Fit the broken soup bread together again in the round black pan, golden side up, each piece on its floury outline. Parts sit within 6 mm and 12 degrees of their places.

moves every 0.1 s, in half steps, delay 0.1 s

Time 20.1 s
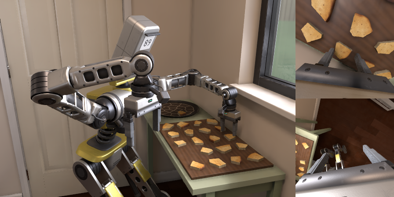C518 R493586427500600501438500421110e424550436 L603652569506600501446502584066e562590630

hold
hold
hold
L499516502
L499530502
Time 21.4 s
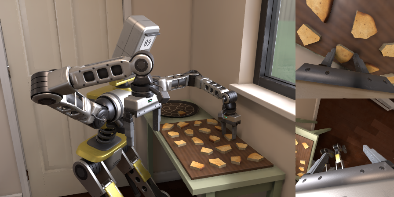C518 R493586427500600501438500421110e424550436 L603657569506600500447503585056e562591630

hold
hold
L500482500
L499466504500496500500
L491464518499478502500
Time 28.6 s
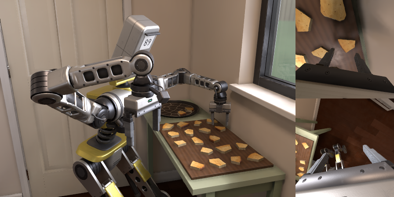C518 R493586427500600500438500421110e424549436 L597650588505600499593495463064e547592646

L536500373501522496500
L538502373504522495500
L535508377503522497500
L530508390503520497500
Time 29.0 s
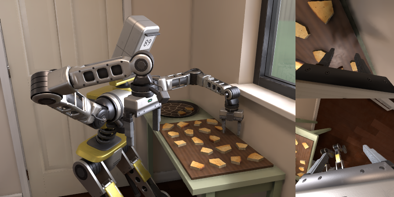C518 R493586427500600500438500421110e424550436 L605650561506600500586495449064e565588626

L525508411501518498500
L517504440501512498500
L510502465501506498500
L505500485
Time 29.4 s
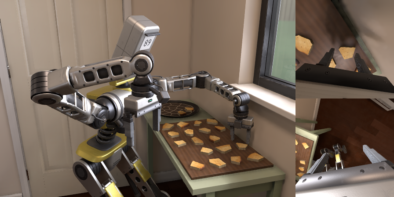C518 R493586427500600500438500421110e424550436 L610652544507600501579495439064e572588608

hold
hold
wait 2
L502518501
L501534503
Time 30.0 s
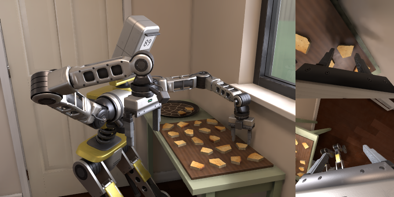C518 R493586427500600501438500421110e424550436 L610652543508600501579494439064e573588606

L499530502
L500512500
hold
hold
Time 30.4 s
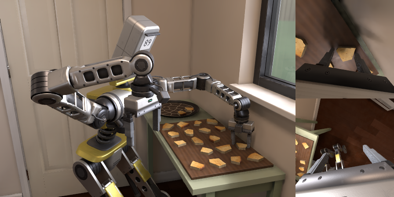C518 R493586427500600501438500421110e424550436 L610657543508600501579494439064e573590606

L500500500500500500487
hold
hold
hold
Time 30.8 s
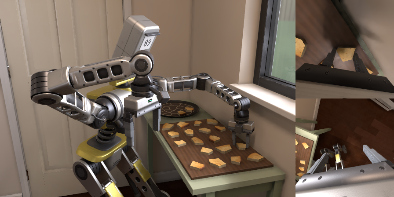C518 R493586427500600501438500421110e424550436 L610657543508600501579494439052e573590606

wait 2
L499482502
L497466508500502500500
L487464531500512500500
L472474562499520502500
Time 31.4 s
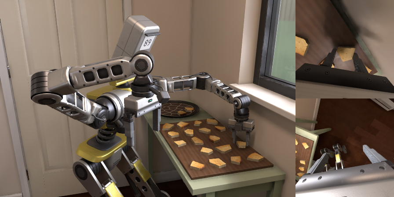C518 R493586427500600501438500421110e424550436 L610653544508600501579494439052e573589607

L457486593499528502500e462492597
L448494613499536502500
L444500622501538503500
L444502624501540503500
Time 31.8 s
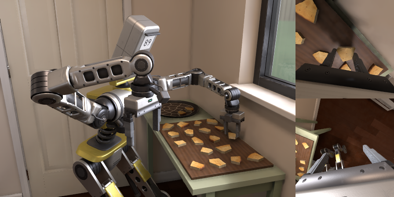C518 R493586427500600501438500421110e424549436 L602650562507600499565494424052e565588626

L444500622501540503500
L442500622501538503500
L444500624501538503500
L444500624502540501500
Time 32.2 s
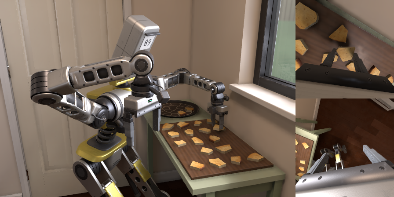C518 R493586427500600501438500421110e424549436 L590650588506600498541495409052e545593648

L444500624502540501500e375532556
L444502622499538502500e375532541
L444502622499538502500e378526527
L442500624502540501500e385520515
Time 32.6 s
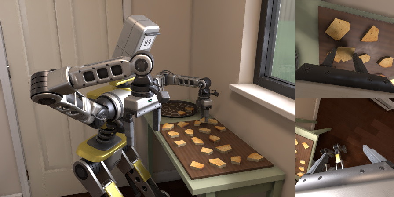C518 R493586427500600501438500421110e424550436 L578650614505600496514495401052e519599660

L444500622502540501500e394514505
L444500622499540502500e403512498
L444500622500540500500e413504493
L444500622500540500500e425502491
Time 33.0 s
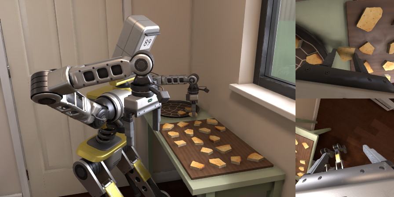C518 R493586427500600501438500421110e424549436 L566650640503600495485495401052e495602662

L444500622500540500500e440498490
L444502622500540500500e455496490
L444510624500540500500e465494492
L445520621500540500500e480494495
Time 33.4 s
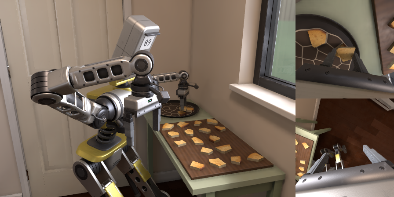C518 R493586427500600501438500421110e424550436 L554650666502600493458494409052e482602660

L453522604500534500500e491500497
L462518584500528500500
L476512557500520500500
L486506535501512498500
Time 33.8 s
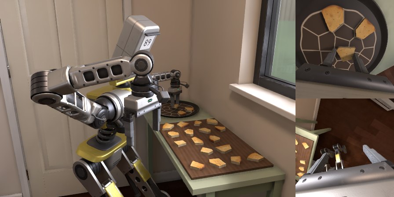C518 R493586427500600501438500421110e424549436 L544654689500600492437494422052e480602659

L495502515
L499500504502502501500
hold
hold
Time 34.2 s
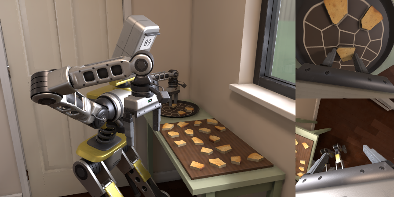C518 R493586427500600501438500421110e424549436 L541654693500600492433494426052e480601659

hold
L502506501
L502516501
L502520501
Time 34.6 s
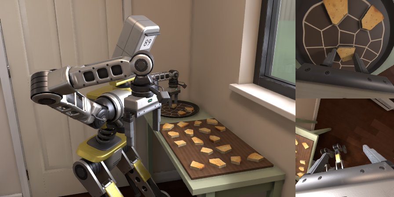C518 R493586427500600501438500421110e424549436 L542655693500600492433494426052e480601660

L501518498
L501512498
L500508500
hold
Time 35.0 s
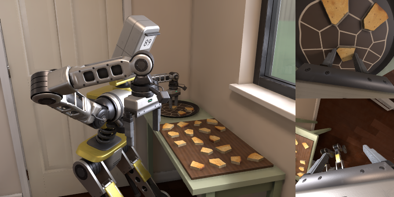C518 R493586427500600501438500421110e424549436 L542659693500600492433494426052e480603659

L500500500498500499505
hold
hold
hold
L501488498
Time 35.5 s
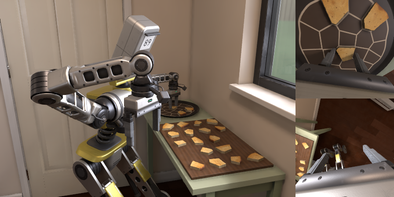C518 R493586427500600501438500421110e424549436 L542659693500600492433494426057e481603659

L502474494502502501500
L510472472503516499500e491498497
L520476443501530496494
L532480416501544496500
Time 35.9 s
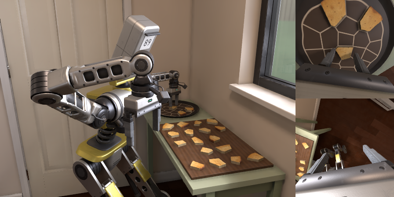C518 R493586427500600500438500421110e424549436 L543655691500600493430495429057e480602659

L538480399503554497500
L541482389503558497500e509498503
L542484387503558497500e523504506
L543490388503560497500e531502509
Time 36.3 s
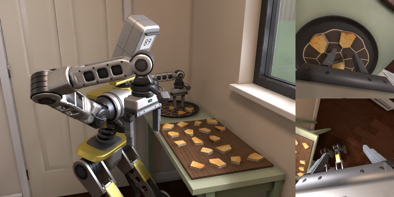C518 R493586427500600501438500421110e424549435 L550651670500600495409498459051e479601659

L543498390503560499500e545496511
L541502389503558499500e555498511
L541502389501558498500e569496509
L542506387501560498500e578492508
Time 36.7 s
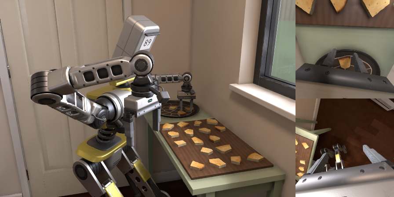C518 R493586427500600501438500421110e424549436 L559650647500600498400500502051e488601661

L540512391503558499500e585494504
L536512404503550499500
L529510423500540500500
L518506449500528500500
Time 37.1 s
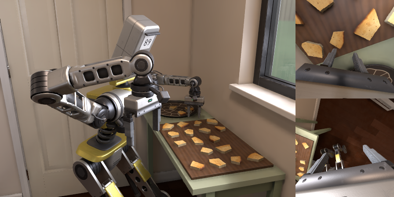C518 R493586427500600500438500421110e424549436 L567652624500600500409500542051e506599662

L511502470500516500500
L507500487500508500500
hold
L500500500
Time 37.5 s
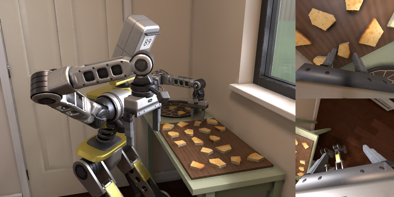C518 R493586427500600501438500421110e424549435 L570652616500600500417500555051e514597661

hold
L500502500
L500516500
L500530500
L500524500
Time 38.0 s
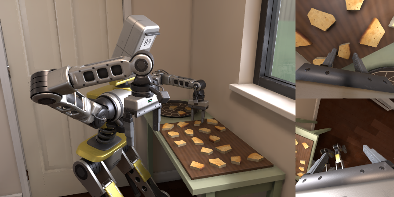C518 R493586427500600501438500421110e424549435 L570655616500600500417500555051e514597661

L500512500
hold
hold
L499500502500498500487
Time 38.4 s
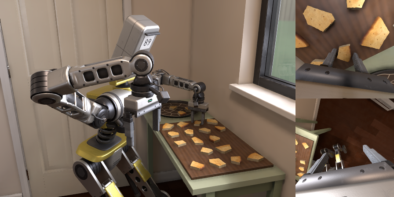C518 R493586427500600501438500421110e424549435 L570657616500600500417500555051e514597661

hold
hold
hold
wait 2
L500482500
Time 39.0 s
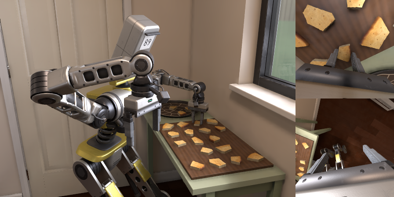C518 R493586427500600501438500421110e424549435 L570657616500600500416500554040e514597661

L499466502500496500500e496508501
L498464512500480500500e486508504
L497474527500460500500e477506505
L496486541500440500500e469508504
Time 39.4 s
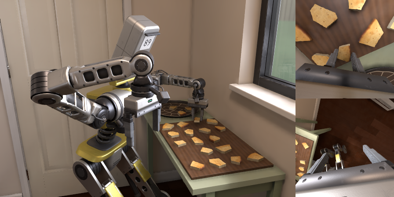C518 R493586427500600501438500421110e424550436 L570651618500600500411500546040e513598662

L495494551500426500500e463510504
L494500553500420500500
L493502555500420500500
L494500553500420500500e468504501
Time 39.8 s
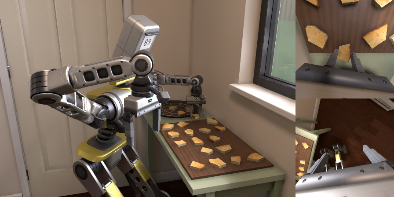C518 R493586427500600501438500421110e424549435 L569650629500600500400500493040e506599662

L493500555502420501500e472506501
L493500555502420501500e475508500
L493500555500420500500e477506498
L494502553501420498500e477504498
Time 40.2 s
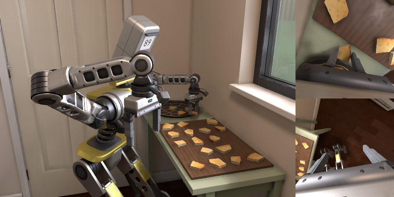C518 R493586427500600501438500421110e424550436 L567650640500600500421500439040e500600662

L494504553501420498500e477506498
L494506553500420500500e484506498
L493510555500420500500e488506498
L493512555500420500500e488506498
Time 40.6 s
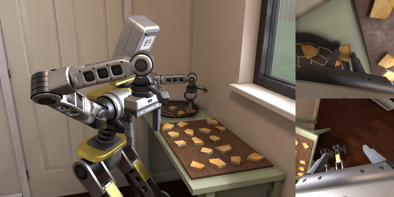C518 R493586427500600501438500421110e424550436 L566651652500600500469500405040e495602662

L494514553500420500500e488508498
L494512553502420501500e490506499
L494510553502422501500e496506499
L495508545500432500500
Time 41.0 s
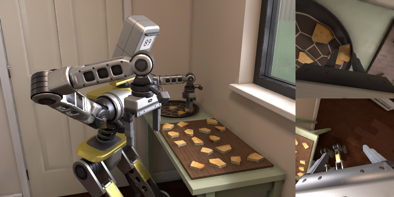C518 R493586427500600501438500421110e424549436 L565654663500600500527500404040e493603662

L496506537500444500500
L495502526500462500500
L497500516500478500500
L500500506
